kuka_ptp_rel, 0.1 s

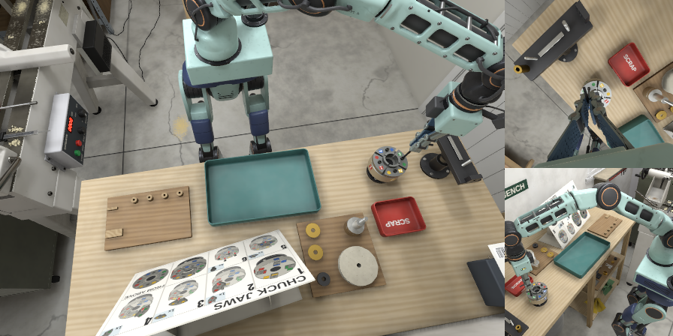R joints -35 55 29 56 -25 75 -7, 461 482 170, 0 -1 -100, 92 -39 1, 4. Torso joints 414. Base. Camera 740 10 809, -41 5 -91, 16 99 -2

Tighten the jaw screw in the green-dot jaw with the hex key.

PTP_REL {A1 -1.23, A2 -0.32, A3 -2.54, A4 -0.18, A5 1.85, A6 -0.19, A7 11.09}
GRIP(0.0)
